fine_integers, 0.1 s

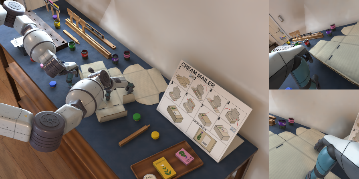R 841 -29 24, 1 19 -98, 99 15 4, 100, tips 21 -3 153, 30 118 154, 6 118 154. L 645 157 17, 12 0 -99, -46 -88 -6, 32, tips 23 -22 137, 24 -95 138, 8 -54 93. Base. Camera 502 -1241 1324, 24 66 -71, 94 -34 0
84129,-2863,2411,-19630,-22926,-2242,10029,2127,-259,15339,2972,11796,15432,599,11825,15433,64534,15669,1655,-30166,7466,-1786,3212,2346,-2189,13659,2388,-9487,13826,822,-5394,9252,0,0,0

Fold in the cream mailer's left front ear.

84002,-2897,610,-19622,-22882,-2339,9810,2192,-10,15367,2970,11808,15401,520,11854,15459,67328,16375,2067,-29819,8217,-2491,3220,2339,-2165,13628,2375,-9431,13759,821,-5386,9250,-5,13,-1
